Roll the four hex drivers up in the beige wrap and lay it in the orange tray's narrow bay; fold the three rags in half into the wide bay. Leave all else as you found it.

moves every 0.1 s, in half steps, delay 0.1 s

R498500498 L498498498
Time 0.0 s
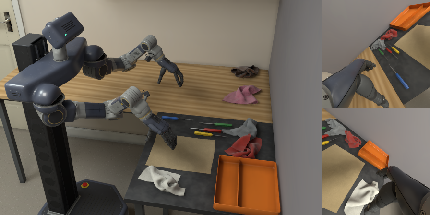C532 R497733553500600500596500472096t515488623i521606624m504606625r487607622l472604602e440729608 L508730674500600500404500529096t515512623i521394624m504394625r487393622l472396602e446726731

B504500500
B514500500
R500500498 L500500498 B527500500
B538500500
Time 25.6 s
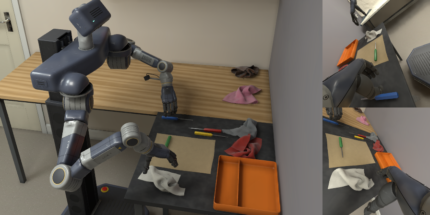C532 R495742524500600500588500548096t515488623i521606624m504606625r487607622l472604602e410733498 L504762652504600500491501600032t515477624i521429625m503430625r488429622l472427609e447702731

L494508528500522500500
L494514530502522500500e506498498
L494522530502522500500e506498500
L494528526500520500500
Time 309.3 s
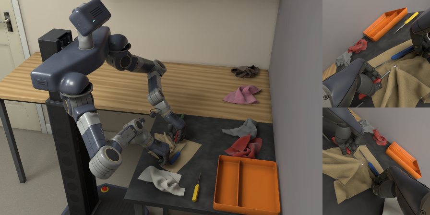C532 R498776573503600509600497498000t522549622i522562628m505538620r488547621l472549609e448710494 L516775610500600492408504539010t515469625i522444627m503444627r487446621l472451610e490725704

L512494527t506454476i496530486m502515492
L516494533
L519496540
L522498548
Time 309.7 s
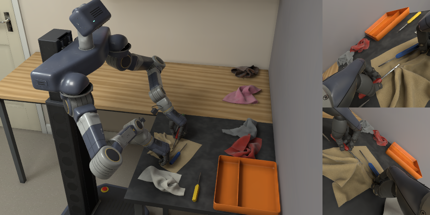C532 R498776574503600509600497498000t522549622i522562628m505538620r488547621l472549609e449711494 L518773615500600491408503540010t516470625i522445627m507445626r487446621l472451610e488721709

L528498558
L518496548
L510498529t504460482i497525489m497513494r501503499
Lt503464485i497523490m497512494
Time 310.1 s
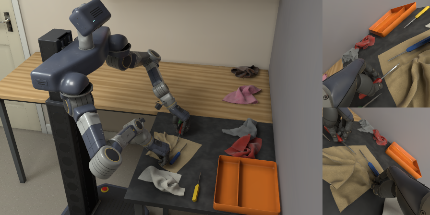C532 R498776573503600509600497498000t522550622i522562628m505538620r488547621l472549609e448711494 L523773625501600492408504539010t516470625i522445627m507445626r487447621l472451610e482715717

hold
Lm501511495
hold
hold
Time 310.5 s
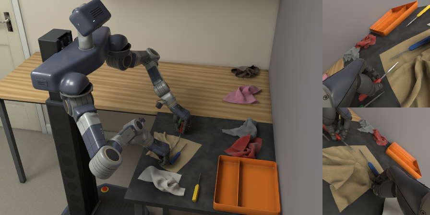C532 R498776573503600509600497498000t522550622i522562628m505538620r488547621l472549609e448710494 L523773626500600492408504539010t515470625i521444627m503445626r488448621l472451610e481714718

L511494515502496500500e504484504
L524490532502492500500e497474512
L529490540502492498500e491472517
L529492542502494498500
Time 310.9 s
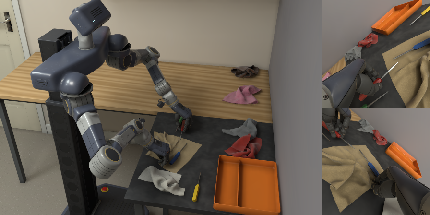C532 R498776573503600509600497498000t522550622i522562628m505538620r488547621l472549609e448710494 L526772630501600493407503537010t515470625i521444627m504445627r488447621l472451610e480711719

L529494542502496500500
L529498542
L533502545500498500500
L534504551
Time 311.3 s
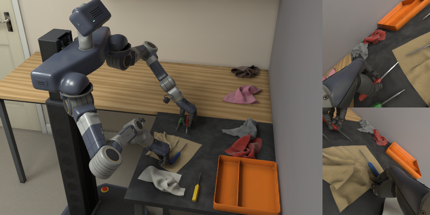C532 R498776573503600509600497498000t522550622i522562628m505538620r488547621l472549609e448711494 L532771639501600494406503534010t515470625i521444627m504445627r488447621l472451610e477705723

L529508546
L521512536t502464485r500501500e496480506
L513516519e500496500
L502518504e500510498
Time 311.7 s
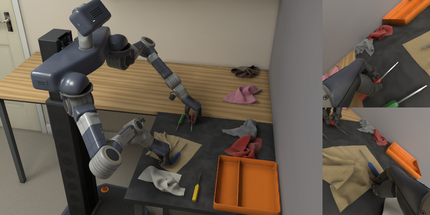C532 R498776573503600508600497498000t522550622i522562628m505538620r488547621l472549609e448710494 L539773649501600494406503533010t515470625i521444627m504445627r488447621l472451610e475700726

L496512498
hold
Lt504462484i498524490m501512494r500503499
Lt503464485i498523490
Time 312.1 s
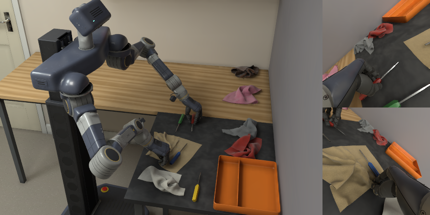C532 R498776573503600509600497498000t522550622i522562628m505538620r488547621l472549609e448710494 L540776650501600494406503533010t514470625i521444627m504445627r487447622l472451610e474701726

Rt499531480i496466486 Lt502472491i499518494m501509496r500502499
Rt498520488i497473490m499508503r499505501l499505501 Lt500490498i500506498m500503499r501500500
Rt495495499i499492496m499520505r499515501l499513501 Lt500501500i499499500m500499500r500499500l500499500
Rt492477502i496508498m499523505r500519501l500518501 Lt500501499i499497500m500498500r500497500l500497500
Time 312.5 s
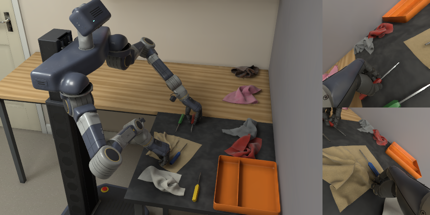C532 R498776573503600509600497498000t523549622i526561628m505540620r488548621l472551609e448710494 L540776650501600494406503533011t515471626i523445627m504445627r487447622l472451610e474701726

Rt496474503i493512498m500524503r501512500 Lt500502499i499497500m500496500r500496500l500496500
Rt498476502i497513498m500519501r500509499 Lt500503499i499496500m500495500r500495500l500495500
Rt500491501i499504499m500514501l501505499 Lt500508499i499485499m500489499r500488500l500485500
Rt500499500m500509500 Lt500506500m501487499r500488500l500482500
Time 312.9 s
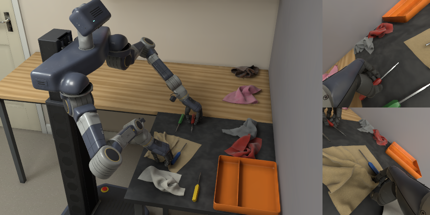C532 R498776573503600508600497498029t515525624i521570625m504568625r488566622l472568610e448711494 L540776650501600494406503533018t514474625i521441627m504442626r487443622l472446610e474701726

Rm500505500 Lt500501500i500493499m501489499r500491500
Rt500502500m500502501 Li500500499m500496500
Ri500499500m500499501 Lt501497500m500501500
Rm500498501
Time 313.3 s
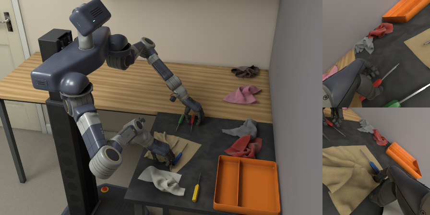C532 R498776573503600508600497498035t515524624i521570625m504576625r487570621l473572609e448711494 L540776650501600494406503533034t514478625i521430626m504428625r487431622l472429610e474701726

Rm500497500
Rm500496500
Rm500496500
Rm500497500
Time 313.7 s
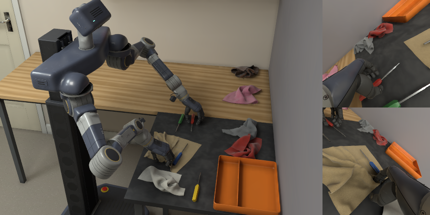C532 R498776573503600508600497498032t515524625i521570625m504573625r487570621l473572609e448711494 L540776650501600494406503533031t515476625i521431625m504431625r487430622l472429610e474701726

Rm500498500
Rm500498500
hold
hold
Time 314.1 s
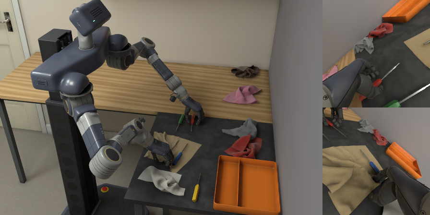C532 R498776573503600508600497498030t515524625i521570625m504569625r487570621l473572609e448711494 L540776650501600494406503533031t515476625i521431625m504431625r487430622l472429610e474701726

R498488500 L500486500
R498478498 L500472500500500498500
R498474498 L498468500
R498476498m500501500 L498472498500502500500
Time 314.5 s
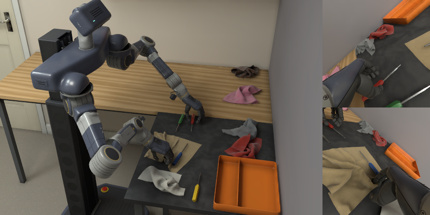C532 R498773573503600508600497498030t515524625i521570625m504569625r487570621l473572609e449709494 L540772650502600494406504533031t515476625i521431625m504431625r487430622l472429610e474699726

R496478496 L499478492500504500500
R499478492 L499480482500506500500
R499480486 L500482472500508500500
R499482484e491476489 L501484460500510500500
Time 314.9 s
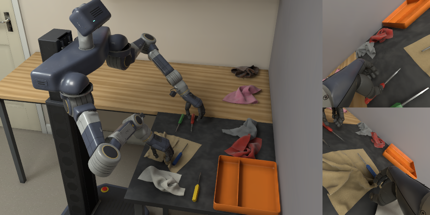C532 R498768571503600508600497498030t515524625i521570625m504569625r487570621l473572609e448707493 L540768647502600494407504536031t515476625i521431625m504431625r487430622l472429610e476695726

R502482480e487472487 L500486448500514500500e546490477
R502482476e481474485 L501486438500516500500e550492472
R502484474e477474484 L501488428500518498500e557500464
R502486472e477476486 L499492428500518498500e553500462
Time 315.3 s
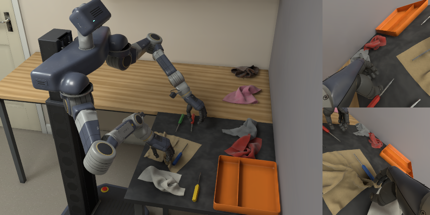C532 R498764567503600509600497498030t515524625i521570625m504569625r487570621l473572609e445701490 L541765635501600494411503546031t515476625i521431625m504431625r487430622l472429610e485694721

R499492482e485482491 L499496456500512500500
Re496496500 L499498486
hold
hold
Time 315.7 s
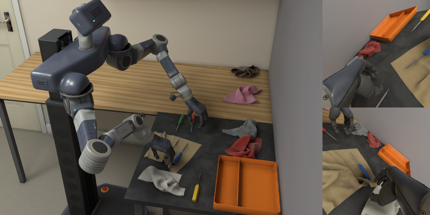C532 R499763564503600509600497498030t515524625i521570625m504569625r487570621l473572609e441698488 L541764627500600494415503553031t515476625i521431625m504431625r487430622l472429610e493693716

hold
hold
R512500501496514500500t500503499m500499500r500499500l500499500 L496500472502510498500t500499500i500501500m500501500r500501500l500501500
R524500504494528502500t501508499i500497500m500498500 L492500441502518498500
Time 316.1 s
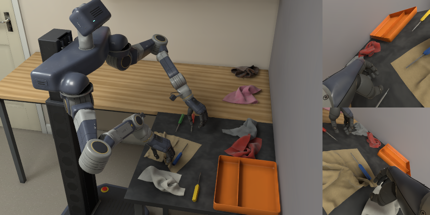C532 R499763564503600508600497496030t515524625i521570625m504569625r487570621l473572609e441698488 L541764626501600494415503553030t515476625i521431625m504431625r487430622l472429610e493693716

R526502504492530501500t500502500i500500501m500499500 L493502435504520498500
R524502502492528501500t500498500i500499500e556518534 L494502441504518498500
R524502502494524502500e546512530 L492502447502514496500
R522504500496518500500t500498500e534508527 L490502453502510498500
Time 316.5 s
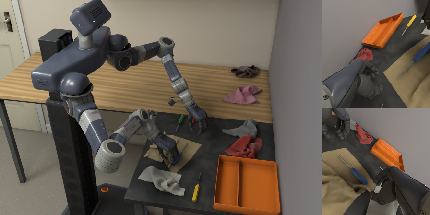C532 R505764564503600502597498475026t515527624i521568625m504568625r487569621l473571609e453703494 L540765613501600497424503565029t515475625i521431625m504431625r487431622l472429610e502694707

R520506498496512500500e523506518 L491504459500508498500
R520508496498506500500 L493506465500506498500
R520518496498504500500 L490514471
R518526495 L492518479
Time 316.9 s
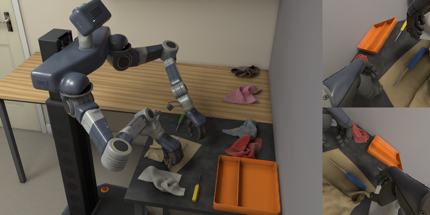C532 R510765563503600500594497467027t515526624i521568625m504568625r487569621l473571609e458705498 L538766604502600498428503569029t515475625i521431625m504431625r487431622l472429610e507696700

R510518497 L495512490
R502506498
L496498500
hold
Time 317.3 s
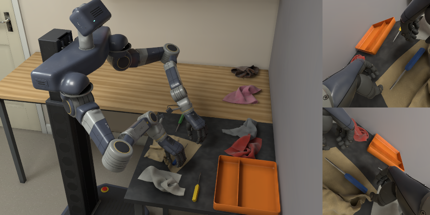C532 R512769563503600499594497466027t515526624i521568625m504568625r487569621l473571609e458707499 L538769602502600498428503569029t515475625i521431625m504431625r487431622l472429610e508699698

hold
hold
R494490479504492500500 L485496489498496502500e505504490
R487482457506484498500 L472496478498492502500e507514485
R484482449506482498500 L466496471498490500500e510520475
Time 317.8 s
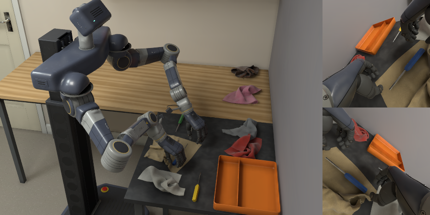C532 R512768561502600500595498469027t515526624i521568625m504568625r487569621l473571609e456706497 L537769601501600497427503568029t515475625i521431625m504431625r487431622l472429610e508700697

R484484453506484498500 L466496473498490502500e508522475
R485484461506484498500 L470498474498490502500e508524473
R489486465506486498500 L472498474498490500500
R490490469504488498500 L472498474500490500500
